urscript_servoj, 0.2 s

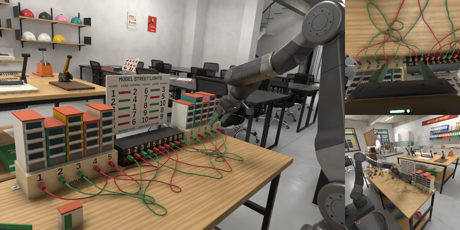R joints 19 28 82 14 42 -28, 597 -217 178, 51 0 -86, 0 100 0, 85. Torso joints 323. Base. Camera 50 663 466, 66 -71 -26, -71 -70 8
servoj([0.3384, 0.4850, 1.4371, 0.2498, 0.7291, -0.4857])
rq_move(58)
set_torso([0.323])
set_base([0.000, 0.000, 0.0000])

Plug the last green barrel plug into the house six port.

servoj([0.3402, 0.4554, 1.4587, 0.2515, 0.7491, -0.4830])
rq_move(0)
set_base([0.000, 0.000, 0.0001])
